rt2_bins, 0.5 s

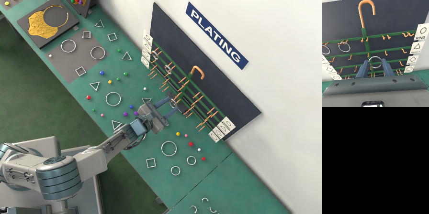R 172 -586 279, 45 -86 -26, -89 -46 -2, 39. Base. Camera -181 -359 1485, 28 -15 -95, -21 -97 9

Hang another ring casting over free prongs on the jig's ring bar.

0 155 120 160 86 109 136 191 128 128 128
